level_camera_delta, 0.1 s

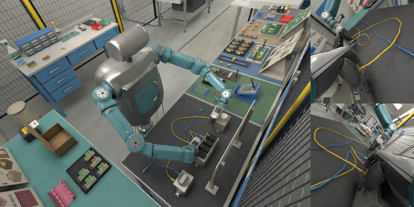R 130 1020 512, 10 98 19, 59 -21 78, 0, tips 19 35 106, 19 56 108, 7 45 63. L 285 1021 699, -3 100 2, 62 0 78, 0, tips 19 -36 106, 19 -56 108, 6 -44 63. Base. Camera 1056, -9 74 66, 99 13 0

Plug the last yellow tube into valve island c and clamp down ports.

R500500499500500500501t499499500i500501500m500499500 L501500499500500500501t500502500i499498499m500500500 B500500500
